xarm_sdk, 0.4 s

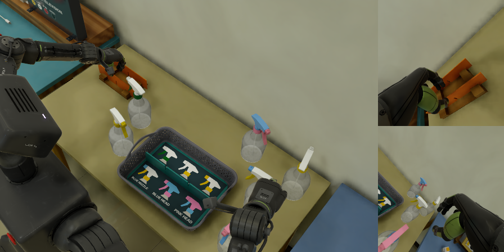R 444 -365 352, 29 1 -96, 90 34 28, 36, tips 15 21 124, 24 73 126, 6 73 125, -10 40 66, -21 39 60. L 584 492 90, 7 15 -99, -99 -8 -8, 27, tips 15 -26 124, 23 -68 125, 6 -68 125, -10 -41 66, -21 -39 59. Base. Camera -43 -572 1313, 43 43 -80, 73 -69 2
right.set_servo_cartesian([443.5, -365.0, 351.9, 163.8, 5.3, 109.1])
right.set_gripper_position(323)
right.move_thumb(15.1, 21.2, 124.4)
right.move_index(23.6, 72.7, 125.5)
right.move_middle(6.0, 72.6, 125.4)
right.move_ring(-10.3, 39.9, 66.1)
right.move_little(-21.3, 38.8, 59.5)
left.set_servo_cartesian([584.2, 492.2, 89.9, -175.4, 8.4, -84.9])
left.set_gripper_position(241)
left.move_thumb(15.2, -25.7, 124.2)
left.move_index(23.4, -67.9, 125.0)
left.move_middle(6.4, -67.8, 125.0)
left.move_ring(-9.9, -40.6, 65.5)
left.move_little(-21.0, -38.7, 59.3)
base.move(0.0, 0.0, 0.0)

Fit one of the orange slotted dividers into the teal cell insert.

right.set_servo_cartesian([443.5, -364.9, 351.9, 163.8, 5.3, 109.1])
right.set_gripper_position(318)
right.move_thumb(15.3, 21.2, 124.4)
right.move_index(23.7, 72.7, 125.1)
right.move_middle(5.9, 72.8, 125.4)
right.move_ring(-10.4, 40.0, 65.9)
right.move_little(-20.9, 38.9, 60.0)
left.set_servo_cartesian([577.7, 490.1, 61.4, -175.3, 7.3, -84.9])
left.set_gripper_position(238)
left.move_thumb(15.3, -25.6, 124.2)
left.move_middle(5.9, -68.1, 125.0)
left.move_ring(-10.0, -40.6, 65.4)
left.move_little(-21.1, -38.9, 58.7)
base.move(0.2, 0.0, 0.0)
